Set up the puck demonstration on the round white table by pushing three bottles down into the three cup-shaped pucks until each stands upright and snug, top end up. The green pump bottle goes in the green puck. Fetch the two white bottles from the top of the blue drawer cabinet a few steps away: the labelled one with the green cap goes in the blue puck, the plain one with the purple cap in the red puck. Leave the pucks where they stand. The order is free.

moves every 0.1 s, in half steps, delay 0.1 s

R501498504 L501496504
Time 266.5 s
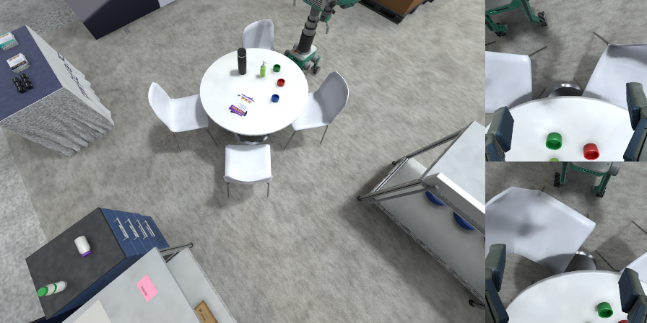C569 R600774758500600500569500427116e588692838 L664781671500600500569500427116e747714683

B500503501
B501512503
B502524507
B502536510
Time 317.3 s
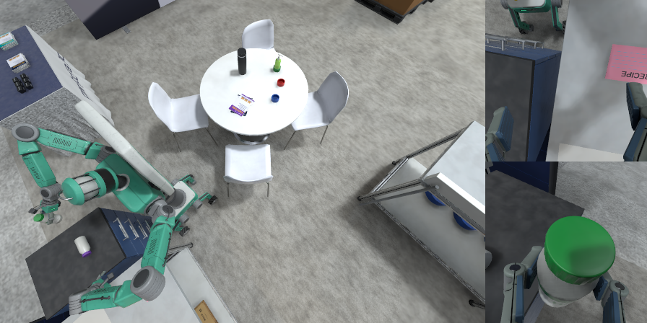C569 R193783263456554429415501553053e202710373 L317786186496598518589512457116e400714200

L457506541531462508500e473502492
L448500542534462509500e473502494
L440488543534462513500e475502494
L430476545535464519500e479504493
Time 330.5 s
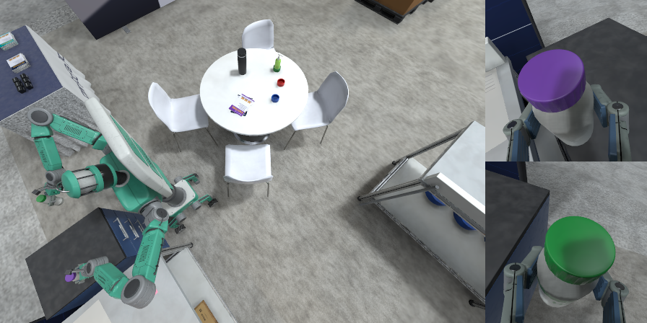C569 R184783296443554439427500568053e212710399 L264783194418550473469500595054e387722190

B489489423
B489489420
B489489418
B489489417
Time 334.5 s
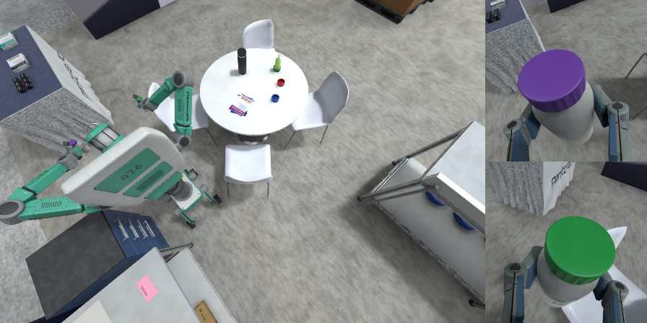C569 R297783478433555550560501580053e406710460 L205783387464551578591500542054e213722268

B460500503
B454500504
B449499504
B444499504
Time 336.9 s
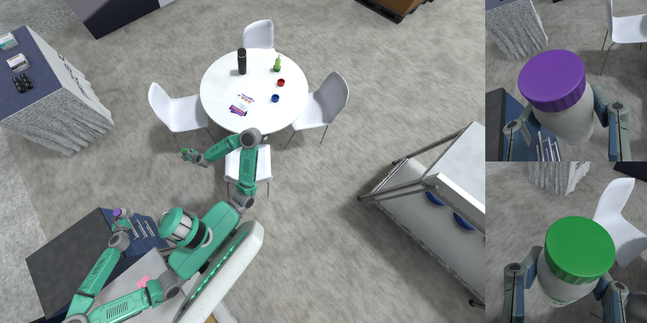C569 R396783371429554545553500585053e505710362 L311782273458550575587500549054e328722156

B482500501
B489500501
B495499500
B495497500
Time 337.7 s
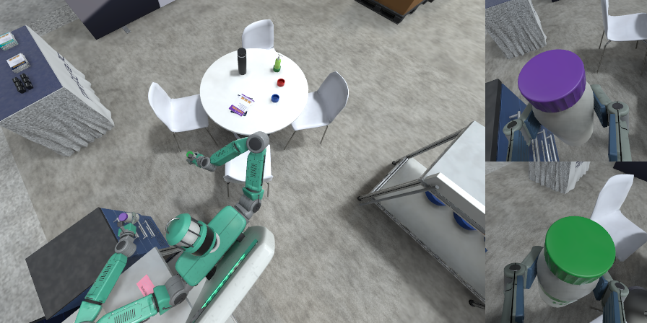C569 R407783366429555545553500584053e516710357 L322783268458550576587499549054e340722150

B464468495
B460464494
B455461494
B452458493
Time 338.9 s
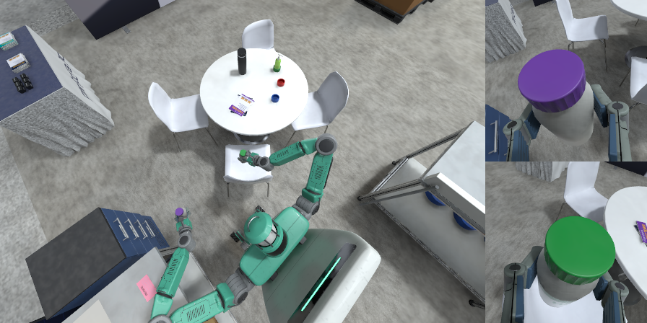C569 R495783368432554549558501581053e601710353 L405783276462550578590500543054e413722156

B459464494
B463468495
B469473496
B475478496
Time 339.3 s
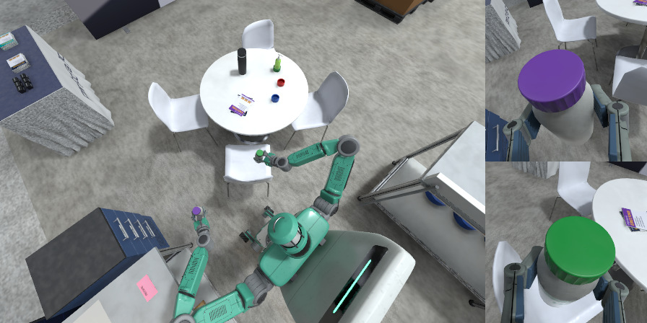C569 R520783368432554550559501580053e627710350 L428782277463550578591500542054e435722157

B482484497
B489490499
hold
B499496500
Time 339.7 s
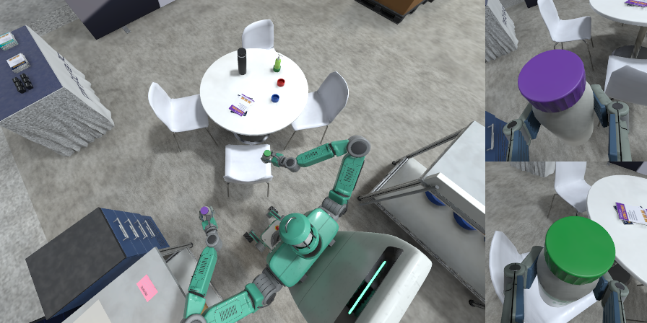C569 R530783368433554550560501580053e638710349 L438782278464550579591500542054e445723157

B501491500
B501483500
B501475500
B501467501
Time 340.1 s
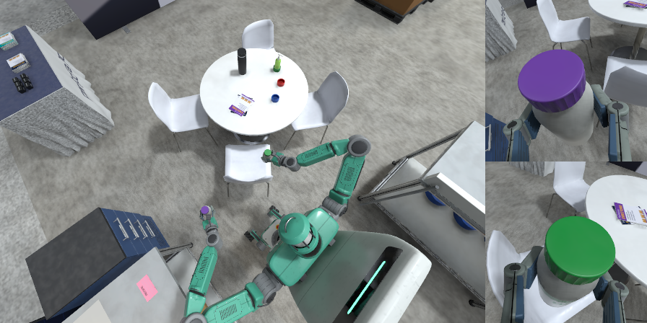C569 R532783370433555550560500580053e641710352 L439783279464550579591499541054e448722159

B501461501
B501456501
B501451501
B502446501
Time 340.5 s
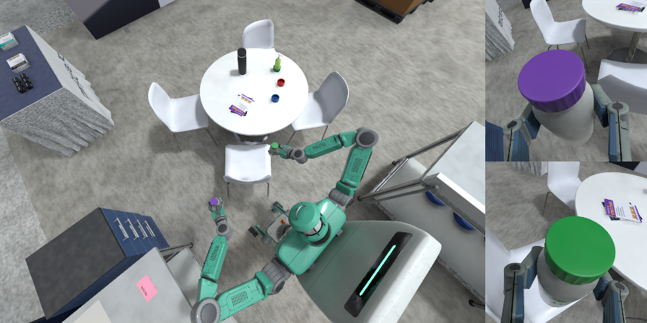C569 R545783383433554550560501580053e653711363 L452782293464550579591500542054e459722172

B502441501
B502436501
B502432501
B502429501
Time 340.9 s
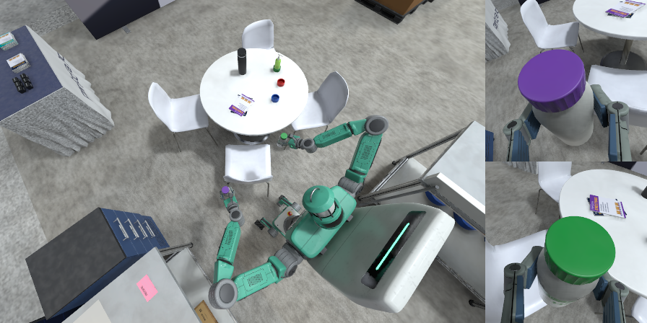C569 R561783401433555550560500580053e669711381 L469783310464550579591500542054e477722189

B502427501
B502426501
B502426502
B502426502
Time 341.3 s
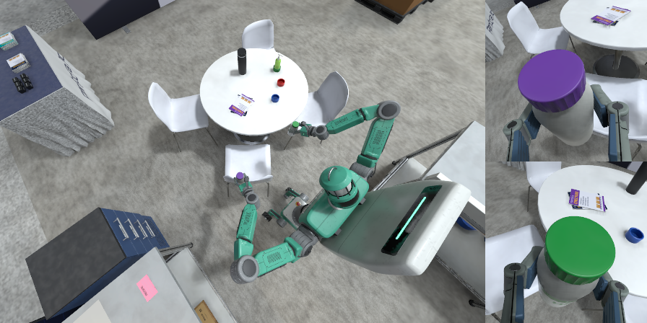C569 R583783424432554549559501581053e690711404 L491783333463550578591500542054e498722210

B502426501
B502428501
B502430501
B502432501
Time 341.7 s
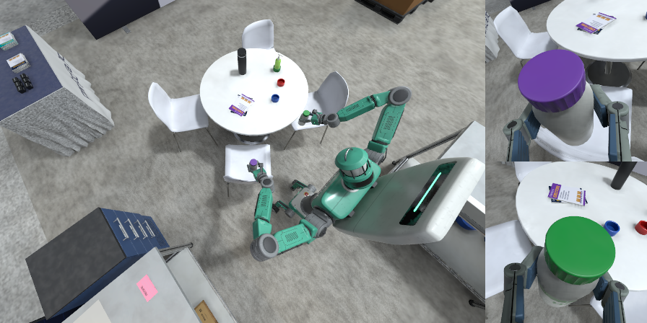C569 R603783446432554549559501581053e710710426 L512782354463550578590500543054e520722232

B502436501
B502440501
B502445501
B501451501
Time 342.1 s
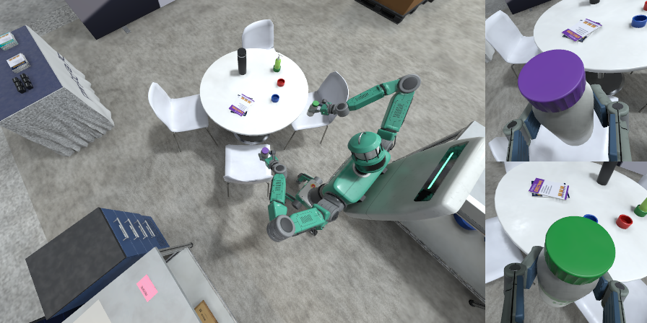C569 R622784466432554549559501581053e728710446 L530782374463550578590500543054e538722251

B501456501
B501462501
B501469500
B501476500
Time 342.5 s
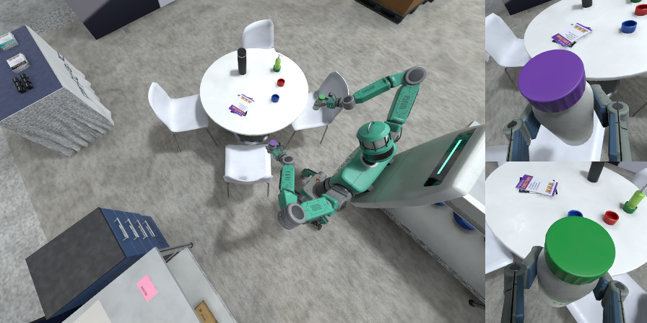C569 R633784479432554549558501581053e741710461 L542782387462550578590500543054e552723265

B501483500
B500490500
B501496500
B506495498
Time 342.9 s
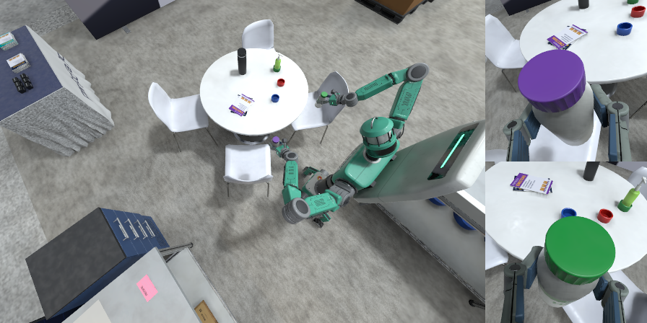C569 R638784483432554549559501581053e746710466 L547782391463550578590500543054e557723270

B514490495
B523482491
L505496509 B531476488
B538470485
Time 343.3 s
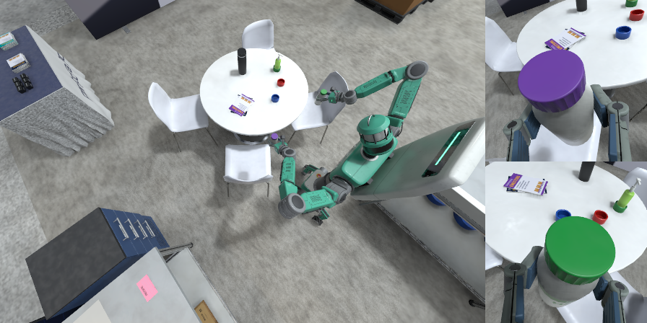C569 R637783491433554551560500580053e747710472 L545783401464550579591499541054e555722279

B544466483
B549462481
B552460480
B554459479
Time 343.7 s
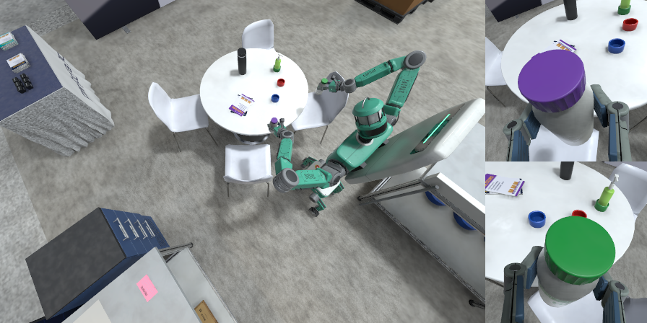C569 R644783519435554554564501577053e752711492 L546782433468550580593500537054e550722309

B555458478
B555458478
B553460480
B549463481
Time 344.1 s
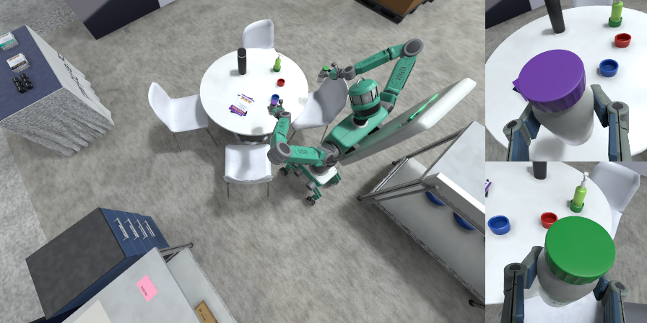C569 R651783550439555557569501573053e757710516 L548783471473550582595500531054e544722346

B544466482
B538470485
B531476488
B524482491
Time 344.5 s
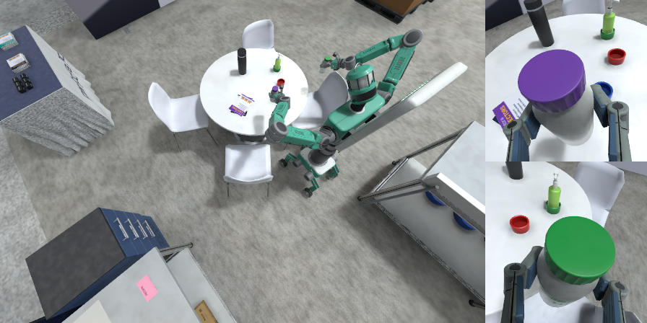C569 R658784574442555560572501569053e762710536 L552782500477550583597500526054e541722376

B515488494
B507495497
hold
hold
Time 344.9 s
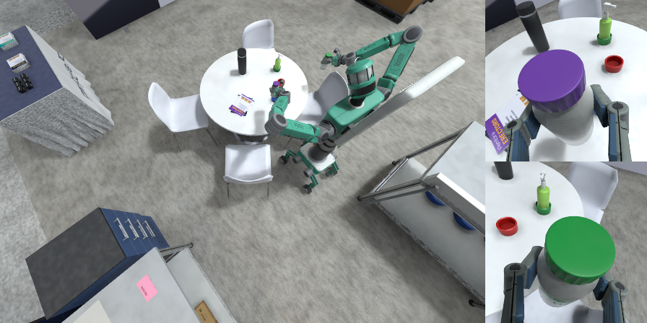C569 R661784581443554561573501568053e764710543 L554782509479550584597500525054e540723388

hold
hold
hold
hold
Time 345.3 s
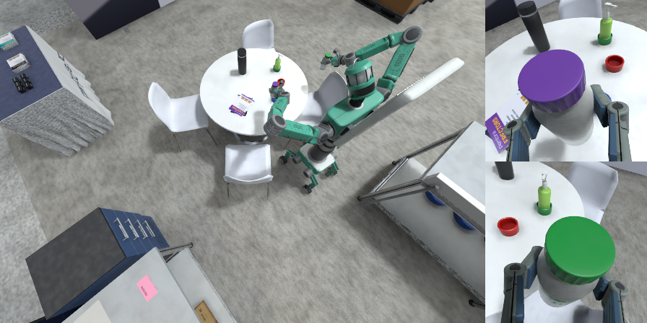C569 R660783580443555561573500568053e764710543 L553783508479550584597500525054e540722388

hold
hold
hold
R474506486498496500500
R444516474498494502500
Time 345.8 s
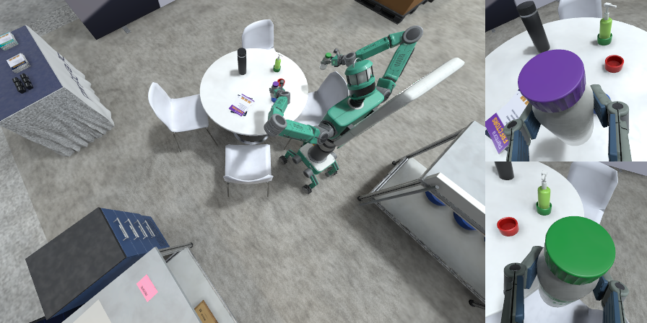C569 R660783581443554561573501568053e764710543 L553783508479550584597500525054e540722388

R420526467498492502500
R412528462496490503500
R407528459496488503500
R407528457497488505500
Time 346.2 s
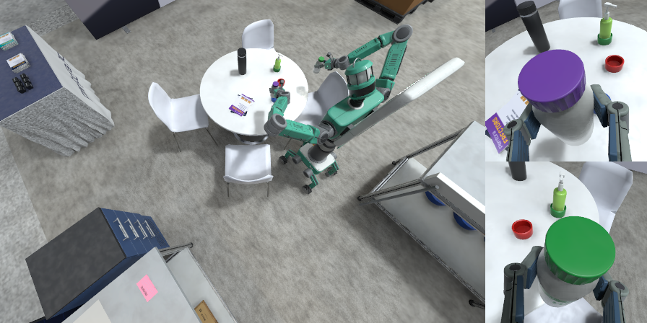C569 R645789575439555557570503572053e749712549 L553783508478550584597500525054e540722388

R407528459495488505500e403522516
R407528459495488505500
R407528459497488505500
R409528461496490503500
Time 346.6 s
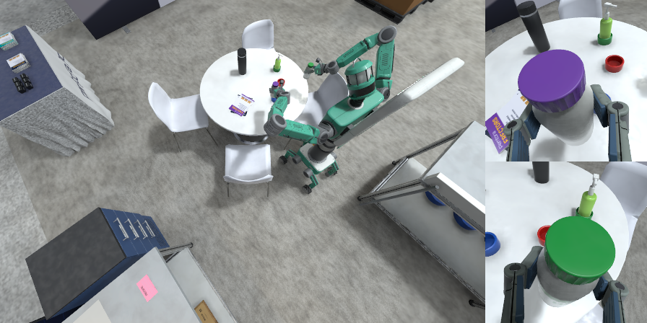C569 R625796567434555550564507577053e728716552 L553783508479550584597500525054e540722388

R409528461496490503500
R407528459497488505500
R409528461497488505500e416540492
R410528463497488505500e417540486
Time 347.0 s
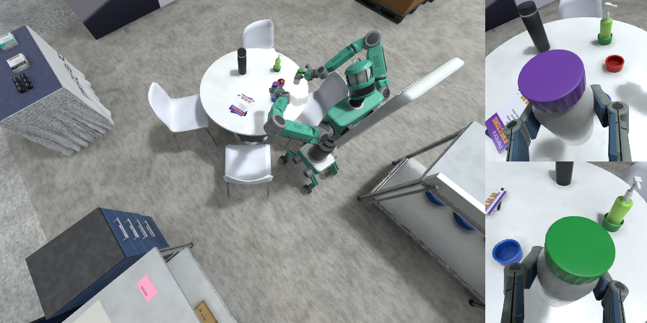C569 R604803558429555543558510581053e710723553 L553783508479550584597500525054e540722388

R409528461497488505500
R409530461496490503500
R414534464496492503500
R418538466496492503500
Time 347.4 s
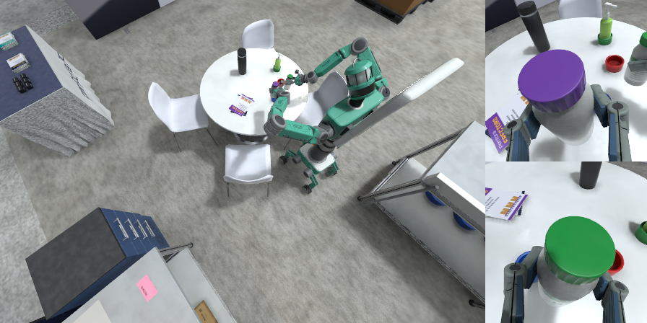C569 R584810550425555536551514585053e693731549 L553783508479550584597500525054e540722388

R431544472498494502500
R444542476
R459536482
R472528488
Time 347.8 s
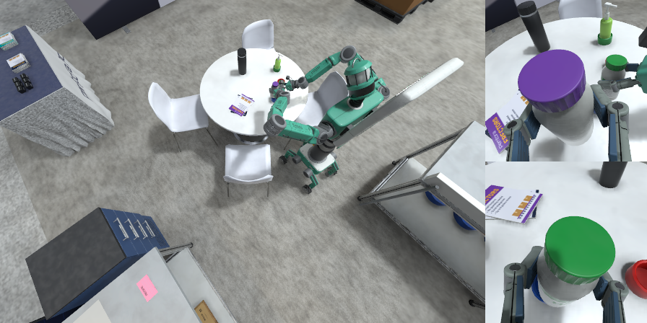C569 R568820544423555532548516587053e679743545 L553783508479550584597500525054e540722388

R487514496e480520489
Re491506493
hold
hold
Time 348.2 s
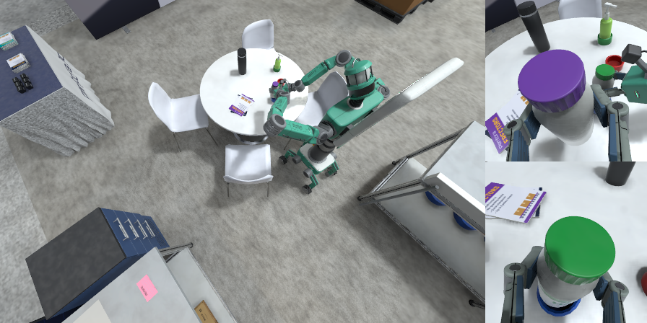C569 R564824542423555532547515587053e675747542 L553783508479550584597500525054e540722388

hold
R504496499
R504496501
R502496502
R502496502
hold
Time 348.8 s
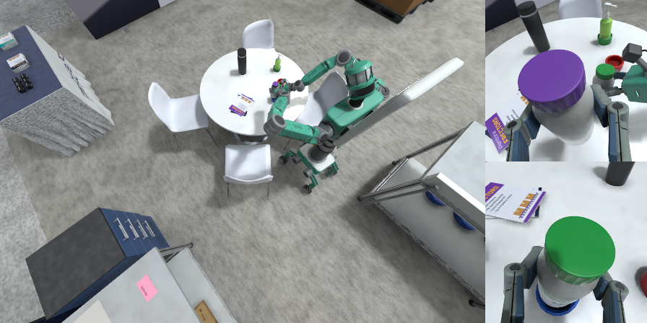C569 R564824543423555532548515587053e675747543 L553783508479550584597500525054e540722388

hold
R504506497500500502500
R505514495
R505514495
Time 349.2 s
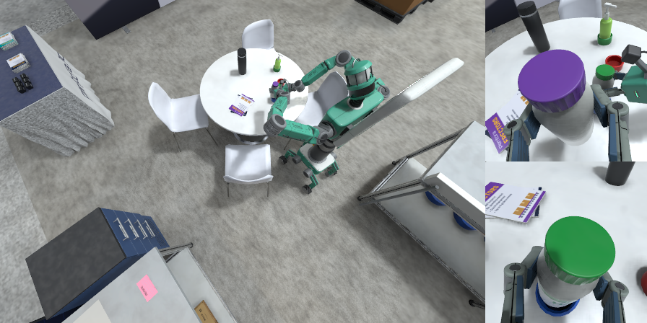C569 R564826543423555532547516587053e675748543 L553783508479550584597500525054e540722388

R504506499
R504502501502498500500
R504498501506498497500
R504498497510500497500
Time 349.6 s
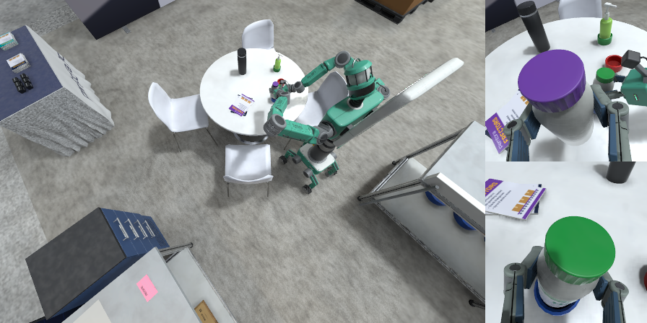C569 R564828543423554532547515587053e675750543 L553783508479550584597500525054e540722388

R501498496511500494500
R501500494511500494500
R501500496509500495500
R502498498506494497500
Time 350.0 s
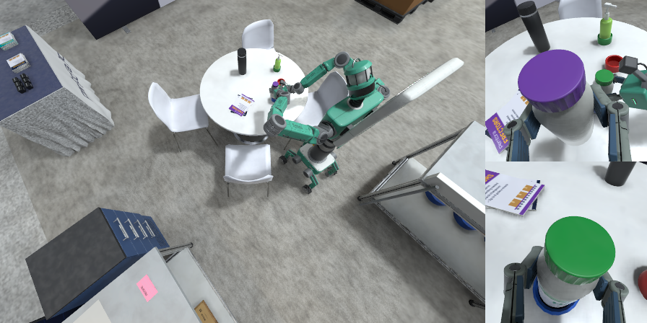C569 R564828542425555537547506588053e672749540 L553783508479550584597500525054e540722388

R502496500502486500500
R502496500500480502500
R504496499498480502500
R504496497500480502500e510506513
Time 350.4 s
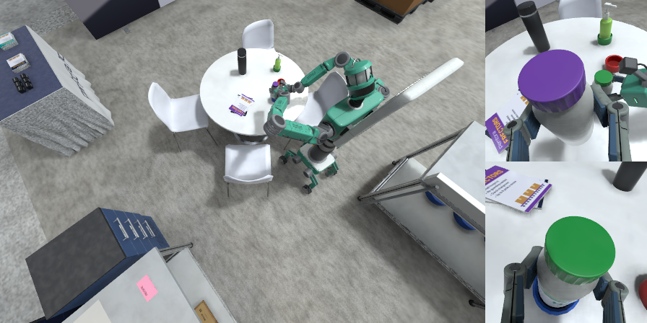C569 R564828542422555530538504592053e673749542 L553783508479550584597500525054e540722388

R504496497500480502500
R504496497500482500500
R504498499500482500500
R502496500500480502500
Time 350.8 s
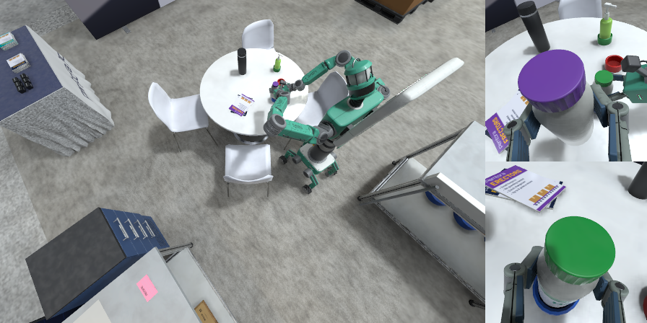C569 R564829541418554519525504597053e677750545 L553783508479550584597500525054e540722388

R504496499500484502500
R504496501500498500500
R504496501500514500500
R504496499500524500500
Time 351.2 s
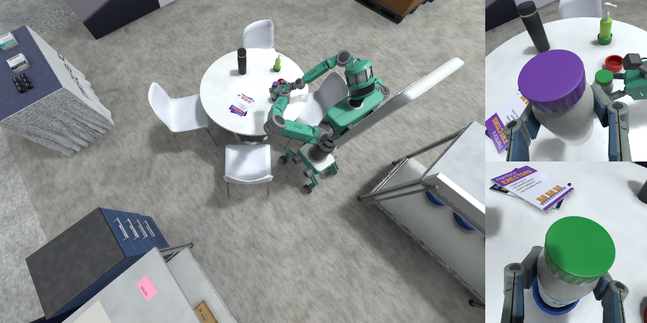C569 R564829542417554513519505598053e679751547 L553783508479550584597500525054e540722388

R504496499502528498500
R502496500504530497500
R502496498507528495500
R502498498506518497500
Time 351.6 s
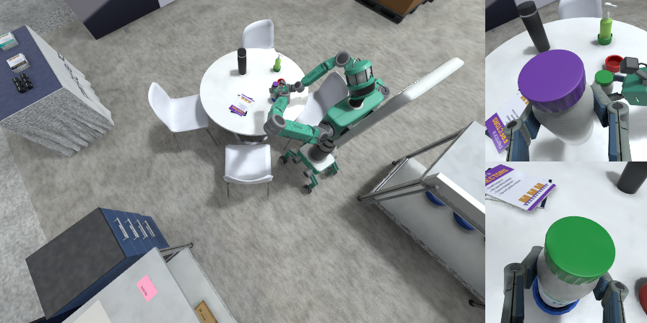C569 R564829542422555531538503592053e674749542 L553783508479550584597500525054e540722388

hold
R504496501
hold
hold
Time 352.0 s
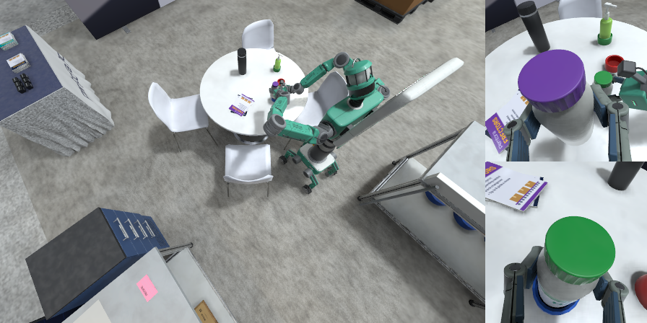C569 R564829542424555536543500590053e671748539 L553783508479550584597500525054e540722388

hold
R502504498
R501512496e488510490
R501518494e486516490
R501520494
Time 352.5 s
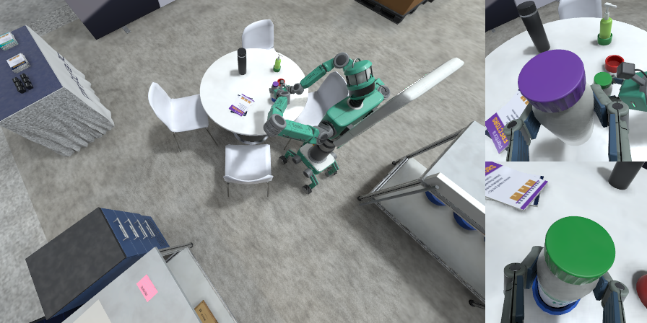C569 R564830542424555536543500590053e671748538 L553783508479550584597500525054e540722388

R501520496
R501518496
R502510498
R504512497
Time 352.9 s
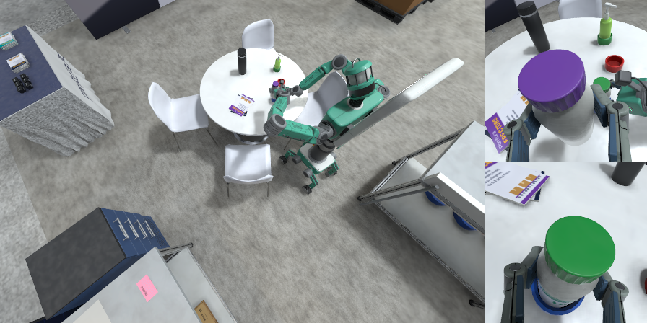C569 R563834541424555536543500590053e669752538 L553782508479550584597500525054e540722388

R504514497
hold
hold
R502498500500500500500
hold
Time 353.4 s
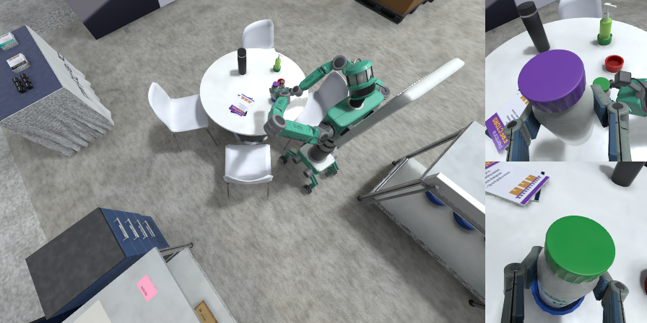C569 R563834541424554536543500590053e669752538 L553782508479550584597500525054e540722388

hold
hold
R504496499
hold
hold
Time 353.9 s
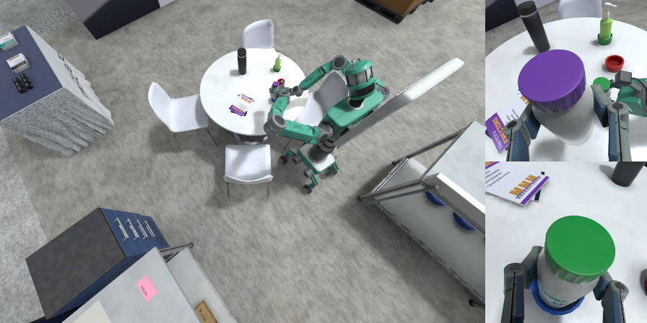C569 R563834541424554536543500590053e669752538 L553783508479550584597500525054e540722388

hold
hold
R502496500500500500531
hold
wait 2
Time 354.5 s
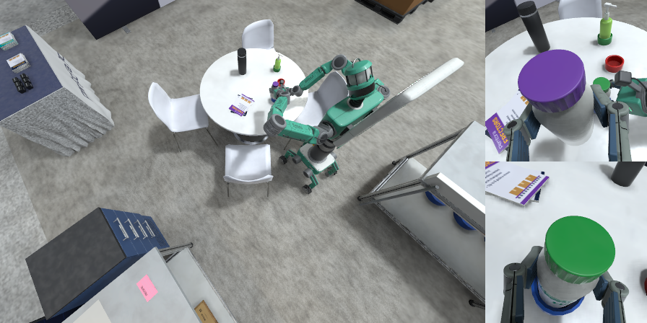C569 R563834541424554536543500590060e669752538 L553783508479550584597500525054e540722388

hold
hold
R517490493
R542478482498500498500
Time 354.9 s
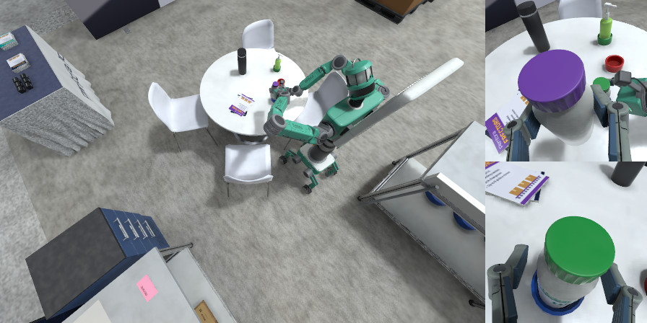C569 R563834541424554536543500590084e669752538 L553783508479550584597500525054e540722388

R565458474
R579438472500500500500
R586430481500500500492
R590426495500500500500e563424517
